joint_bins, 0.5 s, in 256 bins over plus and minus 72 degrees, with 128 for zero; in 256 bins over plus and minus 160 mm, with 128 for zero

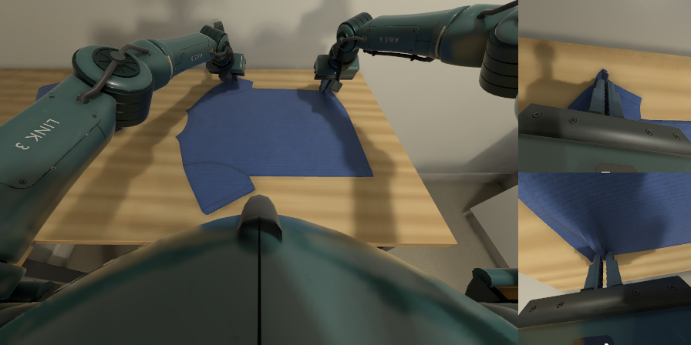R joints 101 20 -125 51 -75 50 31, 707 -215 18, 44 0 -90, 0 100 0, 7. L joints 89 -2 -122 22 -73 38 19, 777 90 18, 65 -11 -75, -16 -99 0, 3. Torso joints 244. Base. Head 0 54. Camera 101 0 382, 58 0 -81, 0 -100 0

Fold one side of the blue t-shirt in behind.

129 128 128 130 128 128 129 19 132 132 126 137 126 127 134 4 128 128 128 128 128 128
